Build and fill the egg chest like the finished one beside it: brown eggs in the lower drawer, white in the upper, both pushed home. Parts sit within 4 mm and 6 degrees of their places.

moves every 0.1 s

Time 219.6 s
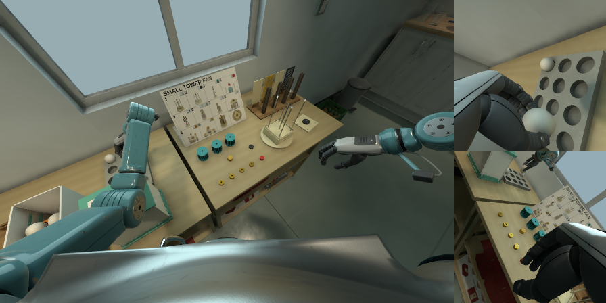C555 R584606311498600502411497546025t515527625i521567625m505567625e633523246 L405630336498597476600500494034t515479624i521430625m504431625e434598275 E497555

L514481483501509499500
L506486478500512500500e500516476
L495487472500515501500e494517470
L487486469499518501500
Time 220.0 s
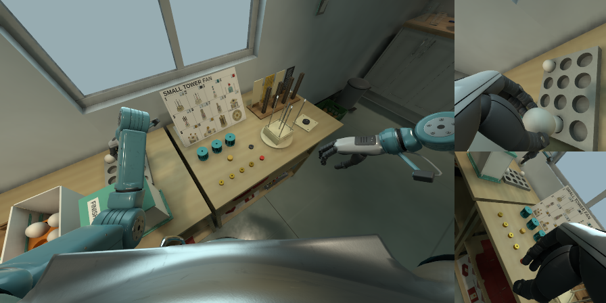C555 R584606311498600502411497546025t515527625i521567625m505567625e633523246 L407624327495597478597500478034t515479624i521430625m504431625e434604265 E497555

L478484466499521500500
L471483464499522500500
L466481464499523500500
L465481465499524500500e477504462
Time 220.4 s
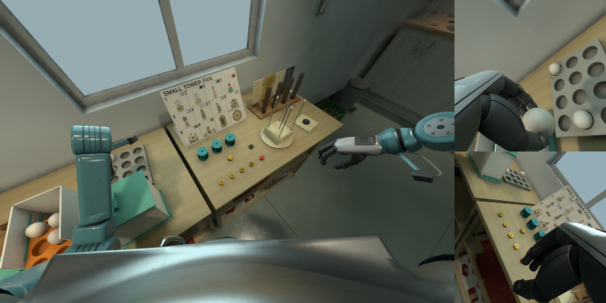C555 R584606311497600502411497546025t515527625i521567625m505567625e633523246 L393616311486597480583500444034t515479624i521430625m504431625e422609248 E497555

L464481464499524500500e481502462
L464483463499524500500
L466485462500524500500e472493454
L469488462500523500500e475491451
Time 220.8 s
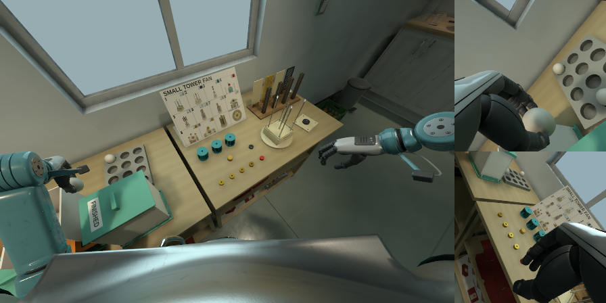C555 R584606311497600502411497546025t515527625i521567625m505567625e633523246 L378609295480597486558500418034t515479624i521430625m504431625e412608230 E497555

L475492464500520500500
L480496467499518500500
L483499468499518500500
L485502468500518500500
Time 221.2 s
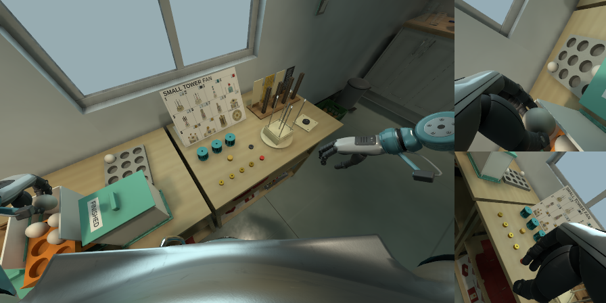C555 R584606311497600502411497546025t515527625i521567625m505567625e633523246 L370608281477597492533500406034t515479624i521430625m504431625e408604212 E497555

L486506465500518500500
L486510462499520500500
L487514461499521500500
L487516463500521500500
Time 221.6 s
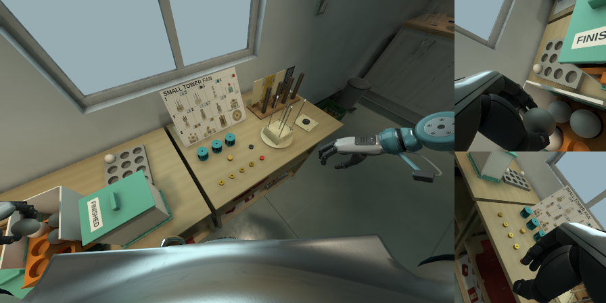C555 R584606311498600502411497546025t515527625i521567625m505567625e633523246 L364612266475597498504499400034t515479624i521430625m504431625e412599196 E497555

L490518468500520500500
L492520475500519500500e505492485
L495519484500515500500
L498518492500511500500
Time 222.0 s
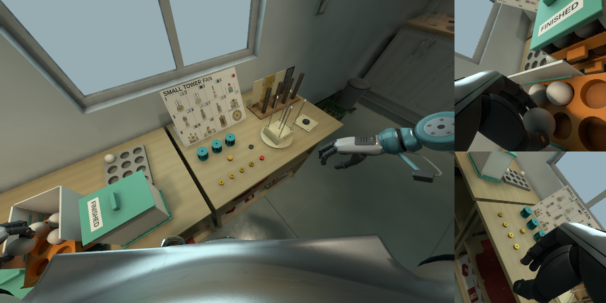C555 R584606311498600502411497546025t515527625i521567625m505567625e633523246 L361619257476597504481500402034t515479624i521430625m504431625e414596188 E497555

L500519497
L500519499
L500512500
hold
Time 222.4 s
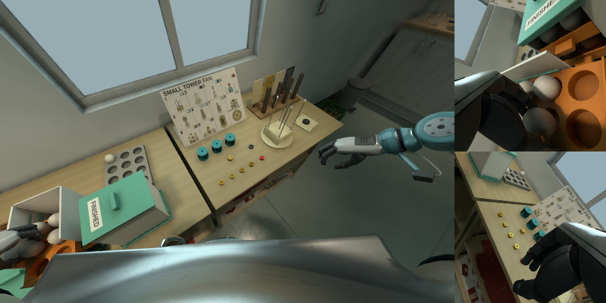C555 R584606311498600502411497546025t515527625i521567625m505567625e633523246 L360627256476597506477500403034t515479624i521430625m504431625e416596188 E497555

L500501500500501500500
L500500500
hold
L501501501
L501505501
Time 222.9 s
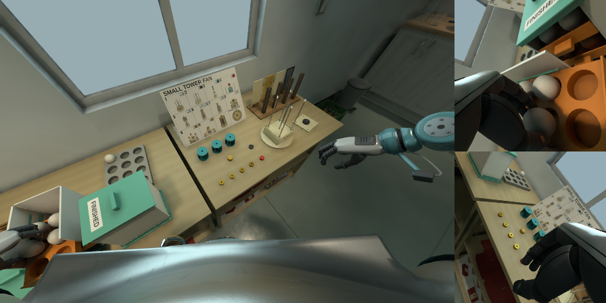C555 R584606311498600502411497546025t515527625i521567625m505567625e633523246 L360627256476597506476500403034t515479624i521430625m504431625e416596188 E497555

L501506500
L500505500
Lt500494499i500504499m500501500
Lt499500500i500501500m500501500
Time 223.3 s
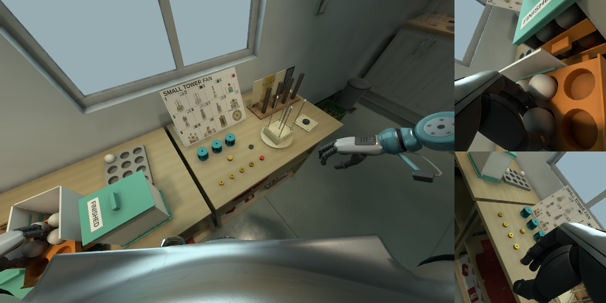C555 R584606311498600502411497546025t515527625i521567625m505567625e633523246 L361629256476597506476500403034t515479624i521429625m504431625e417597188 E497555

L500501500t500501500i500499500m500499500
Lt500501500i500498500m500498500
L500500500t500502500i500497500m500497500
Lt500503500i500497500m500497500
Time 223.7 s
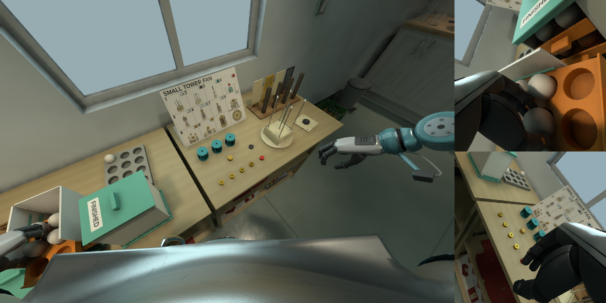C555 R584606311498600502411497546025t515527625i521567625m505567625e633523246 L361629256476597506476500403038t514481625i521427626m504429625e417597188 E497555

Li500496500m500495500
Lt501501500
hold
hold
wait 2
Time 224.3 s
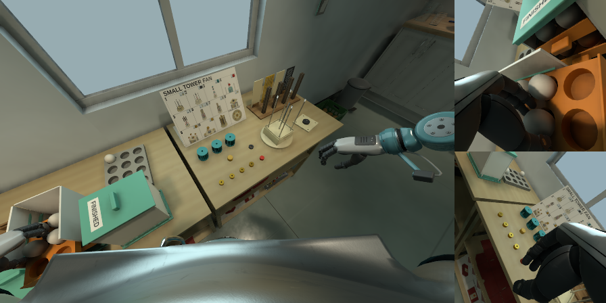C555 R584606311498600502411497546025t515527625i521567625m505567625e633523246 L361629256476597506476500403045t515483625i521423626m504424626e417597188 E497555

L500488500
L500477500
L501475503500502500500
L503479507499505499500
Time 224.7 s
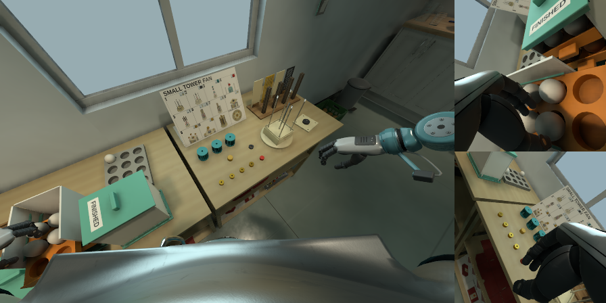C555 R584606311498600502411497546025t515527625i521567625m505567625e633523246 L361622257476597506475500403045t515483625i521423626m504424626e414595187 E497555

L505481514499507498500
L508482524499509497500i500501500e475496514
L513485537499512496500e470498522
L518489547498513495500e467497529
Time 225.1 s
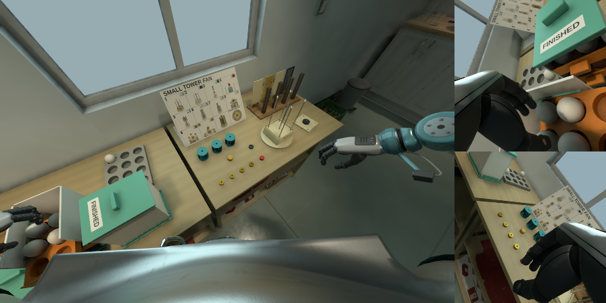C555 R584606311498600502411497546025t515527625i521567625m505567625e633523246 L365614267481598507462499408045t515483625i521424626m504424626e404593193 E497555

L521495551498513496500
L522500551498513496500t500499500
L522507548498514496500
L522514545498513496500t500502500i500497500m501497500
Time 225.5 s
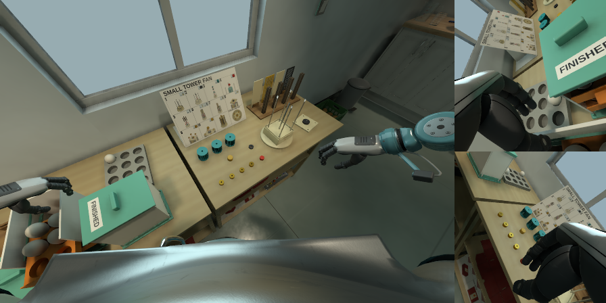C555 R584606311498600502411497546025t515527625i521567625m505567625e633523246 L374614288488599506444498417044t515483625i521424626m504424626e391591207 E497555

L521523543499513496500t500504500i500496500m501496500
L520530540498514496500
L518537538498514497500
L517542535498514497500e503508540
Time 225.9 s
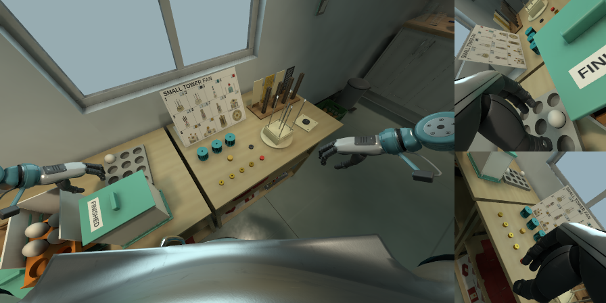C555 R584606311498600502411497546025t515527625i521567625m505567625e633523246 L383627305494600504429499430051t515486625i521420626m504420626e387591223 E497555

L515545531498514497500
L513546527498513497500
L509540518498511498500
L505530509499508498500
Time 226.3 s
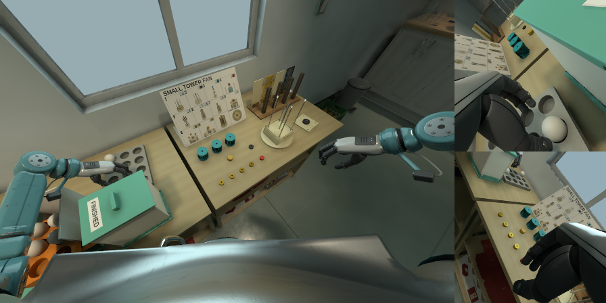C555 R584606311498600502411497546025t515527625i521567625m505567625e633523246 L388645316499600501417499444052t515487625i521420626m504420626e390594239 E497555

L503516503499504499500
L501506501
hold
hold
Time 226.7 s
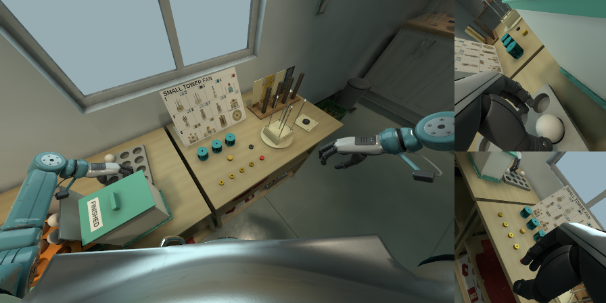C555 R584606311498600502411497546025t515527625i521567625m505567625e633523246 L389649317500600500415500447052t515487625i521420626m504420626e391594242 E497555

hold
L500508500
L500517501
L500521501
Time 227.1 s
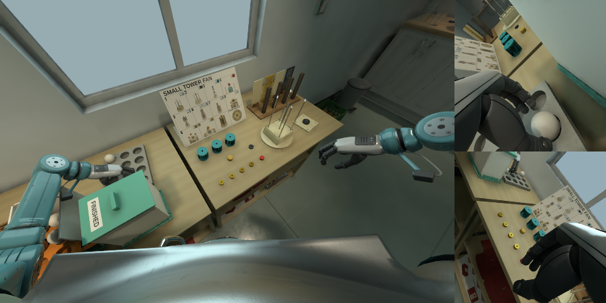C555 R584606311498600502411497546025t515527625i521567625m505567625e633523246 L389654317500600499415500447052t515487625i521420626m504420626e392595243 E497555

L500519501
L500511500
L500504500
hold
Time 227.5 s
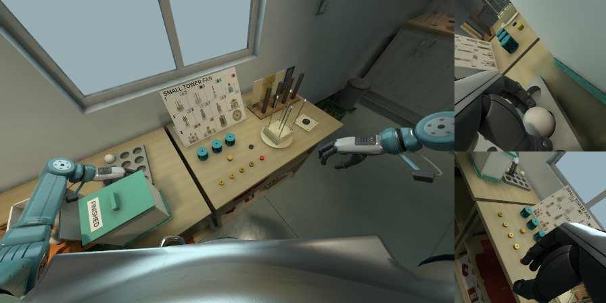C555 R584606311498600502411497546025t515527625i521567625m505567625e633523246 L389658317500600500415500447052t515487625i521420626m504420626e393596244 E497555

Lt500496500i500503500m500503500
Lt500494500i500505500m500505500
Lt500494500i500505500m500505500
Lt500495500i500506500m500505500
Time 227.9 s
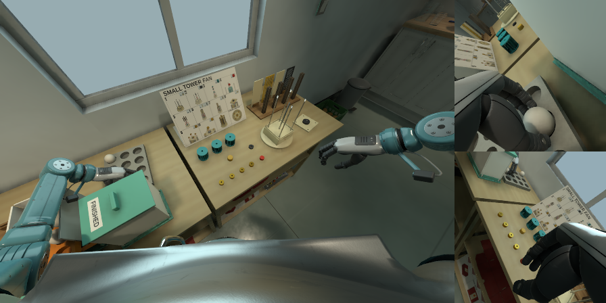C555 R584606311498600502411497546025t515527625i521567625m505567625e633523246 L389658317500600500415500447041t515481625i521425626m505425626e393596244 E497555

Lt500496500i500506500m500505500
Lt500496500i500506500m500506500
Lt500501500i500501500m500506500
Lm500506500
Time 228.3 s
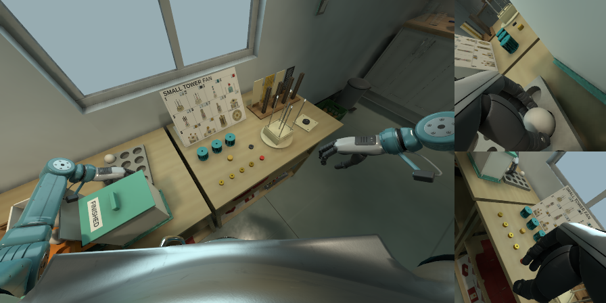C555 R584606311498600502411497546025t515527625i521567625m505567625e633523246 L389658317500600500415500447036t515481625i521428626m505431626e393596244 E497555

Lt500496499i500504499m500501499
Lt501490498i500507499
L500499500i500506499
L500491500m500502500
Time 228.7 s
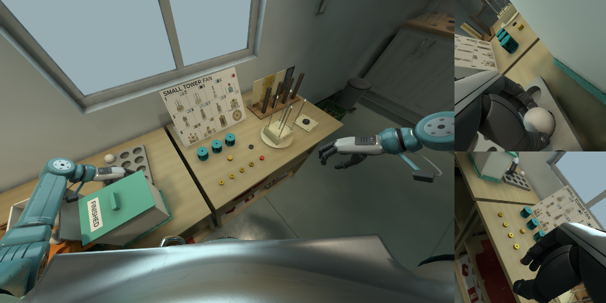C555 R584606311498600502411497546025t515527625i521567625m505567625e633523246 L389657317500600500415500447034t515479624i522429626m504431625e393596244 E497555

L500482500t500491499i499507499
L500479500m500503499
L500481500
L500488500t501490498
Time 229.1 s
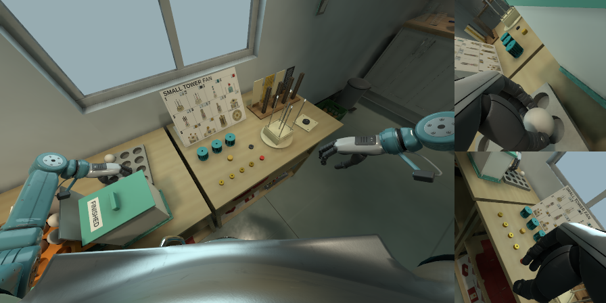C555 R584606311498600502411497546025t515527625i521567625m505567625e633523246 L389649317500600500415500447034t515479625i521430626m504431625e391594242 E497555

Lt501489498i500508498
Lt501488498i500509498
Lm500503499
hold
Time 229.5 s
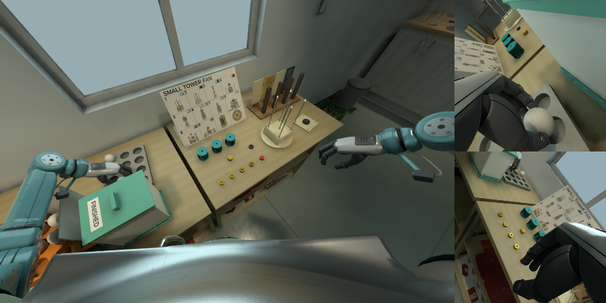C555 R584606311498600502411497546025t515527625i521567625m505567625e633523246 L389649317500600500415500447033t515479624i522430626m504431625e391594242 E497555

L499493499500501500500
L497480496
L492467490500502500500
L487458483500503500500
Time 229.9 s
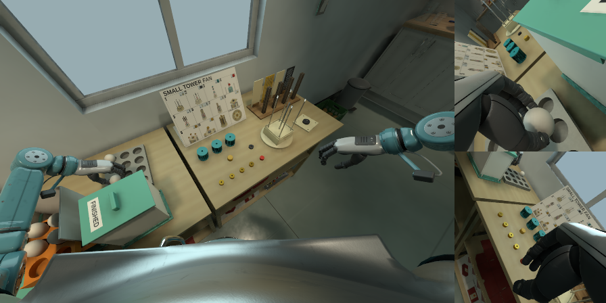C555 R584606311498600502411497546025t515527625i521567625m505567625e633523246 L387639314500600500414500449033t515479624i522430626m504431625e388592240 E497555

L482454477500503500500
L480454473500503500500
L480457469500503500500
L481460466500503499500e489487478
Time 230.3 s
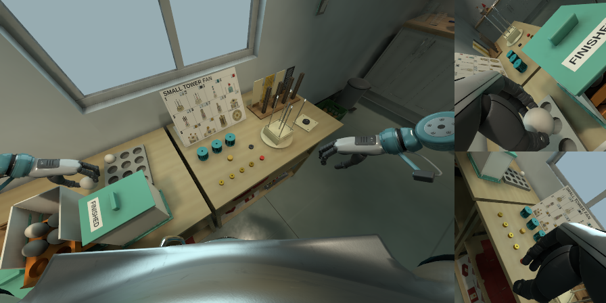C555 R584606311498600502411497546025t515527625i521567625m505567625e633523246 L378620302499600501412500453033t515479624i522430626m504431625e381585231 E497555

L483465463500503499500e490485474
L487470460500503500500e487477466
L493478459499503500500e492479463
L499486458499503500500e499486464
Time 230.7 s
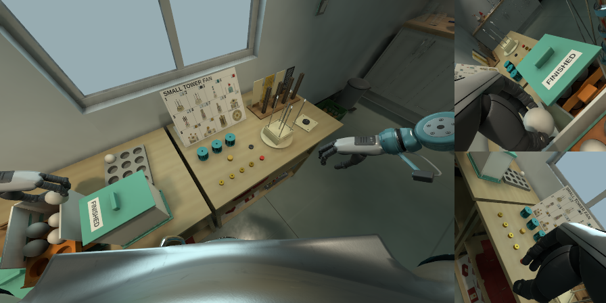C555 R584607311497600502411497546025t515527625i521567625m505567625e633523246 L374609285500600501410500457033t515479624i522430626m504431625e377578217 E497555

L503494455499503500500e505489459
L506500450499503499500e511492455
L508506449499503499500t502488498i499509498e515492454
L509512452500503500500e520497459
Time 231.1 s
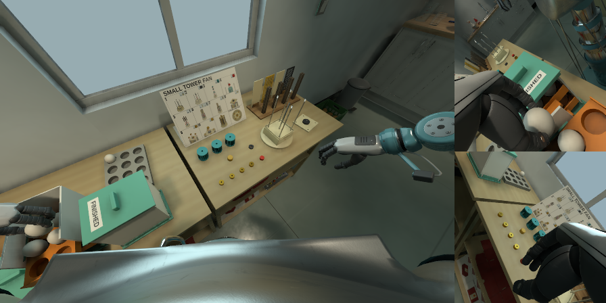C555 R584606311498600502411497546025t515527625i521567625m505567625e633523246 L376609264500600500408500461033t515479624i521430626m504431625e381574198 E497555

L508517460500503500500e522502468
L507520470
L505522480499502500500
L503523488
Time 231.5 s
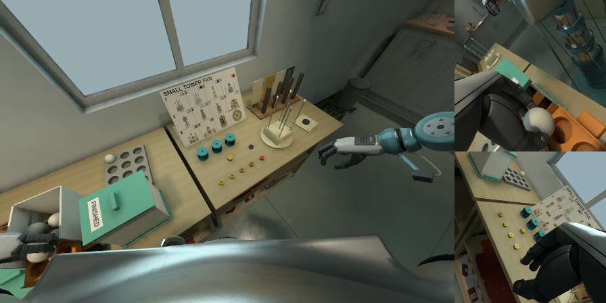C555 R584607311498600502411497546025t515527625i521567625m505567625e633523246 L379618253500600501407500464033t515479624i521430626m504431625e389576188 E497555

L502523494
L501524498
L500519500
hold
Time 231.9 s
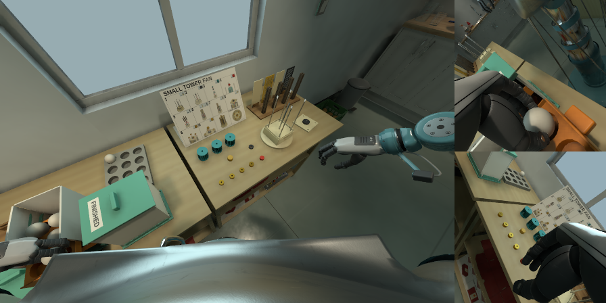C555 R584607311498600502411497546025t515527625i521567625m505567625e633523246 L379627252500600500407500464033t515479624i521430626m504431625e392578187 E497555

hold
hold
L500503500
L500506501
L500506501
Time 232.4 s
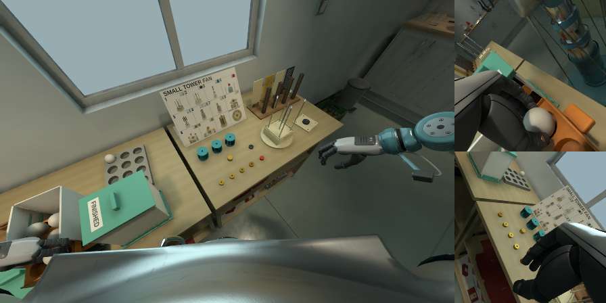C555 R584607311498600502411497546025t515527625i521567625m505567625e633523246 L379628252500600500407500464033t515479624i521430626m504431625e392579187 E497555

L500504500t501491499i499507499m500502500
Lt500497500i500502500m500501500
Lt500501500i500499500m500499500
Lt500501500i500499500m500499500
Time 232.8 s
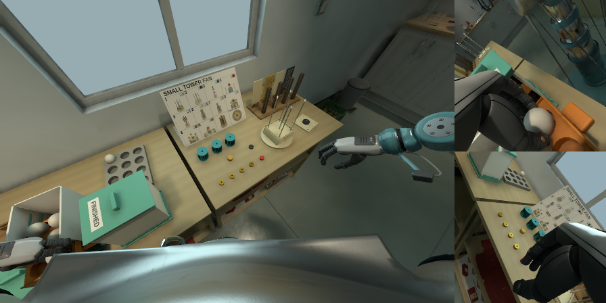C555 R584607311498600502411497546025t515527625i521567625m505567625e633523246 L379629252500600500407500464035t515480625i521429626m504431625e392579187 E497555

Lt500502500i500498500m500498500
L500500500t500502500i500498500m500497500
Lt500504500i500494500m500494500
Lt500502500i500496500
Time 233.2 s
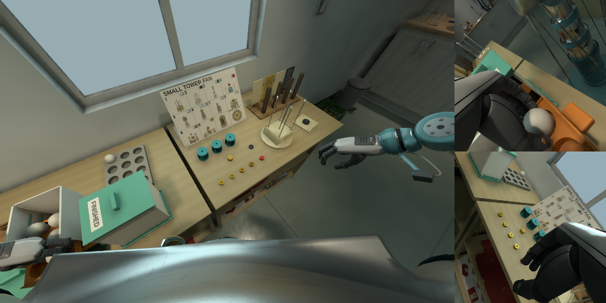C555 R584607311498600502411497546025t515527625i521567625m505567625e633523246 L379629252500600500407500464041t515483625i521425626m504427625e392579187 E497555

Li500498500
Li500500499
Lt501499500
hold
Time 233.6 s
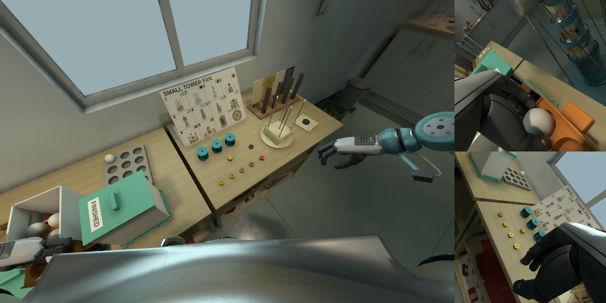C555 R584607311498600502411497546025t515527625i521567625m505567625e633523246 L379629252500600500407500464045t515483625i521424625m504424626e392579187 E497555

hold
hold
hold
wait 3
L500498500
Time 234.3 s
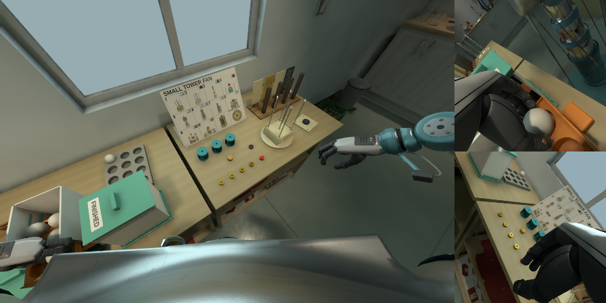C555 R584607311498600502411497546025t515527625i521567625m505567625e633523246 L379629252500600500407500464044t515483625i521423625m504424626e392579187 E497555

L500488500
L500477500
L502473501500497500500
L502474502500494499500
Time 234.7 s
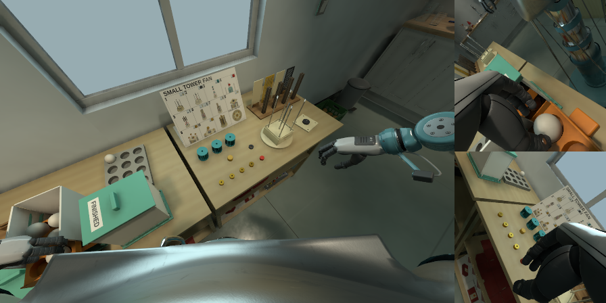C555 R584607311498600502411497546025t515527625i521567625m505567625e633523246 L379621252499600500407499462044t515483625i521423625m504424626e391577187 E497555

L501478506501492498500
L499482512501490499500
L496485524501487499500
L493487536500484499500
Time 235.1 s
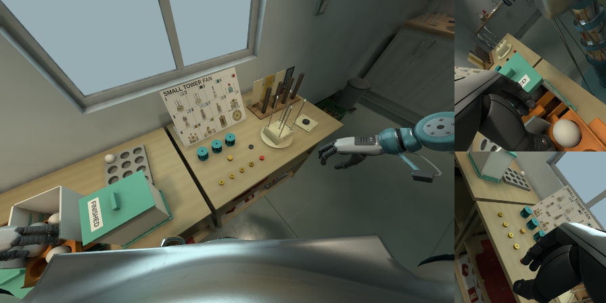C555 R584607311498600502411497546025t515527625i521567625m505567625e633523246 L379613258501600501414502449044t515483625i521423625m504424626e390577188 E497555

L490491545500481499500
L488495550501480499500
L488499552502480499500
L489503553502480499500e485499527
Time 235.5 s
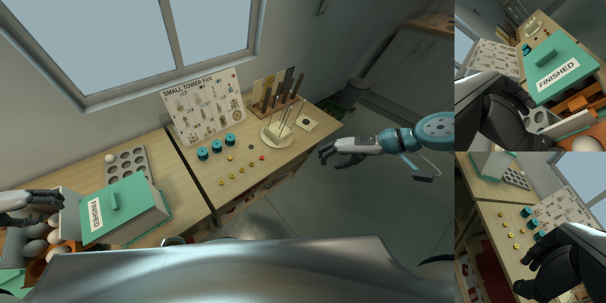C555 R584607311498600502411497546025t515527625i521567625m505567625e633523246 L375610278502600502432503427044t515483625i521423625m504424626e383578199 E497555

L490507552501481500500
L490510550501481500500
L491513547501482500500
L491514545501483500500
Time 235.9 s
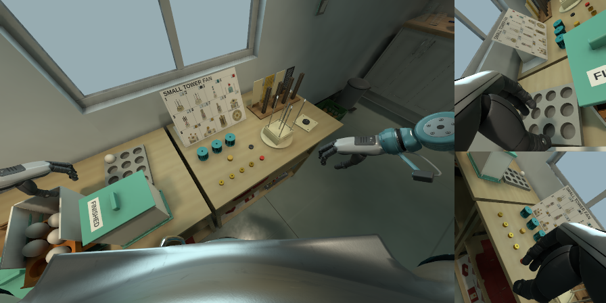C555 R584607311498600502411497546025t515527625i521567625m505567625e633523246 L371613297503600503451504413044t515483625i521423625m504424626e377577211 E497555

L490516543502483500500
L489519543502482501500
L487522544502482501500
L485524545502481501500t500502500i500498500m500497500
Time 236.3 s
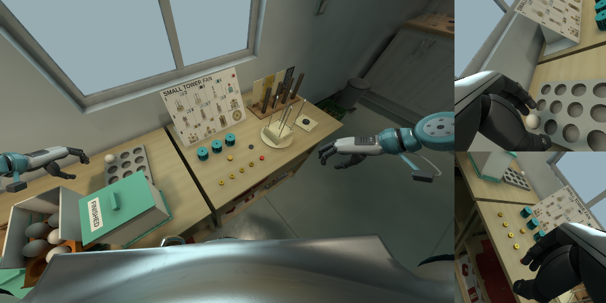C555 R584607311498600502411497546025t515527625i521567625m505567625e633523246 L366622318501600505478505403044t515483625i521423625m504424626e376578224 E497555

L484527545502481500500t500504500i500496500m500496500
L484528545502481500500i500497500
L485529544501481501500
L486531542501480501500
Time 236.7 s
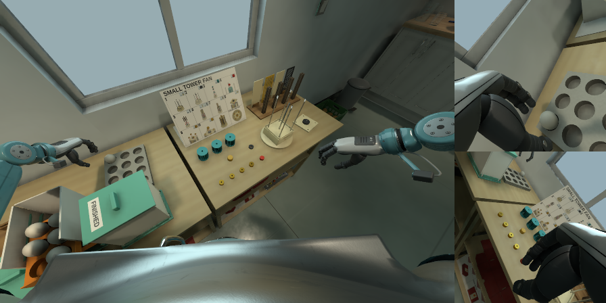C555 R584607311498600502411497546025t515527625i521567625m505567625e633523246 L359633337500600507506507400051t515486625i521420625m504420626e381584242 E497555

L488534538501480501500
L490535532501482501500
L495530522501486501500
L498524512501489501500
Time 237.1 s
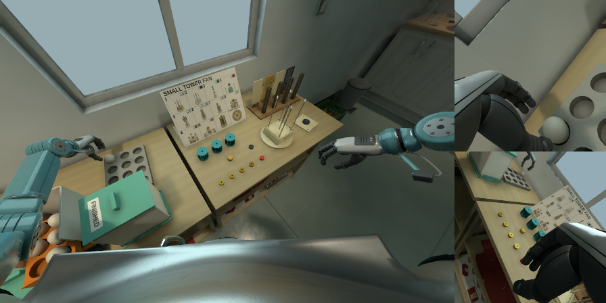C555 R584607311498600502411497546025t515527625i521567625m505567625e633523246 L354646350498600508532508406051t515486625i521420625m504420626e390587258 E497555

L500514505
L500506502500498501500
L500502500
hold
